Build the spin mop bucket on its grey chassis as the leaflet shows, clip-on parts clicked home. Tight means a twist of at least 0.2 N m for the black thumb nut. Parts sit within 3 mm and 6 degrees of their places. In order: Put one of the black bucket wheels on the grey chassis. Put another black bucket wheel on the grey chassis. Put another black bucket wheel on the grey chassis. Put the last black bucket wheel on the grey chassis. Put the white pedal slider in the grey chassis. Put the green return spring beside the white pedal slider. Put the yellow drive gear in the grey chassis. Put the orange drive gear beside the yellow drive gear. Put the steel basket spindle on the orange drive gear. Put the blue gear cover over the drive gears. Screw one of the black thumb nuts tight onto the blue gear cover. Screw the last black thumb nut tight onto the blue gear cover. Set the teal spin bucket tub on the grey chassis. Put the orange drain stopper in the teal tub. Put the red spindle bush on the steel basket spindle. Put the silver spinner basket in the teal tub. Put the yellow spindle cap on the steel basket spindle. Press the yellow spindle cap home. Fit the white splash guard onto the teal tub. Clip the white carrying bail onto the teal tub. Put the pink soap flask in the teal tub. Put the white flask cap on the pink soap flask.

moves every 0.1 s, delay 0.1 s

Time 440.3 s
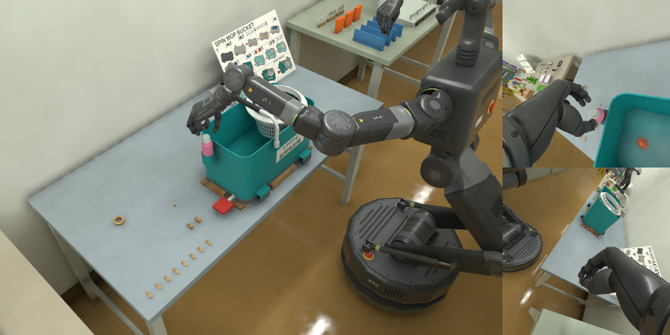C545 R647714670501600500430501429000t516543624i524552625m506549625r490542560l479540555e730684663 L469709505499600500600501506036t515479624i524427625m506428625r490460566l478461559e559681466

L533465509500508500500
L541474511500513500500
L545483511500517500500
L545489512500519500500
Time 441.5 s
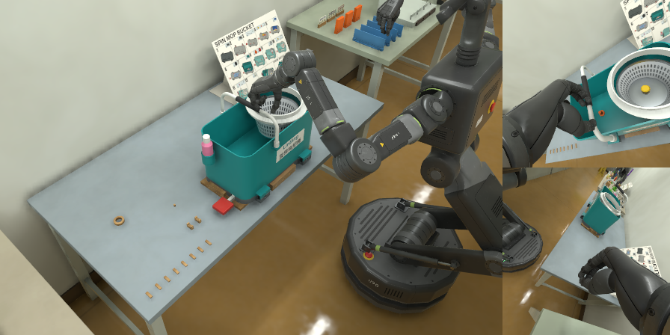C545 R647714670500600500430501429000t516543624i524552625m506549625r490542560l479540555e730684663 L516699519498600500584502445036t515479624i524427625m505427624r490460566l478461559e571688446

L522538506m501498502
L510531503
L504520501
L502513499r500500501
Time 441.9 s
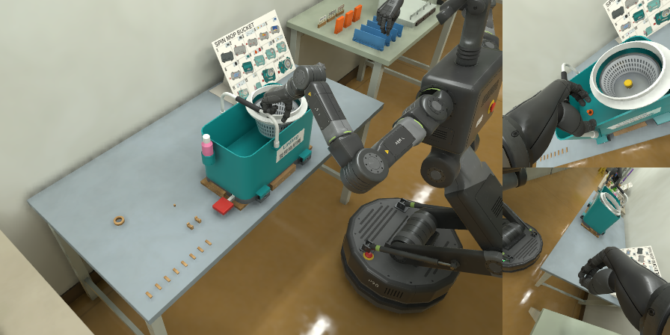C545 R647714670500600500430501429000t516543624i524552625m506549625r490542560l479540555e730684663 L524711522498600501581502441036t515479624i524427625m506427626r490460565l478461559e576692441

hold
L498504497500500498500
hold
Ll501501500
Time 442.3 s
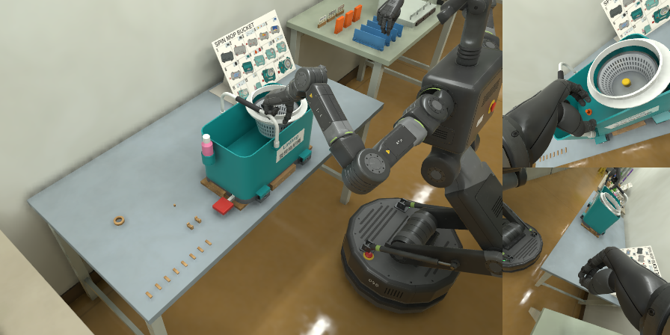C545 R647714670500600500430500429000t516543624i524552625m506549625r490542560l479540555e730684663 L525713522498600500580502441036t515479624i524427625m506427626r490460566l478461559e577693441

Rt500502499i500498500
Rt499495500i501505501m501506501r500499502l500500501
Rt499482501i502516501m501519501r500498503l500499502 Lr500499501l501500500
Rt499475501i501523500m500524501r500498504l501498503
Rt500479500i499520499m500521500l501499503
Rr500500502l500500502
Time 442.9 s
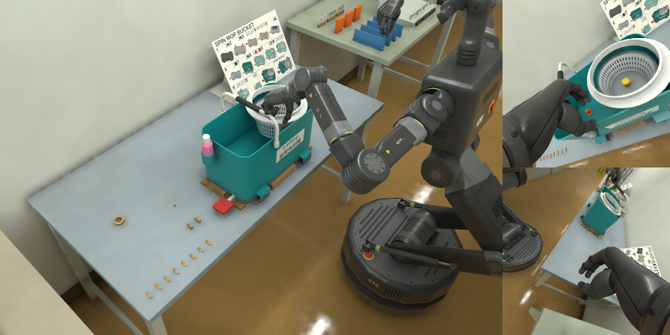C545 R647714670500600500430500429023t515527625i526566627m507565626r490540563l479539557e730684663 L525713522498600500580501440036t515479624i524427625m506427626r490460566l479461560e577693441

Rr500500502
Rt500499500r500501501l500501501
Rr500501501
hold
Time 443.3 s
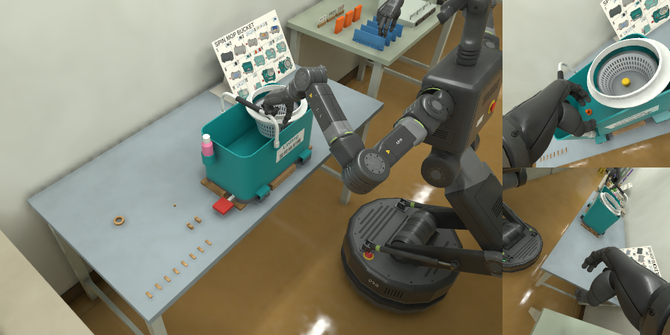C545 R647714670500600500430500429046t515516624i524577625m507577626r491540566l479539559e730684663 L525713522498600500580501440036t515479624i524427625m506427626r490460566l479461560e577693441

hold
Ll499500500
hold
hold
R498499499
Lr500499500l501499500
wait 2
L507496500
L519487503
L531476506
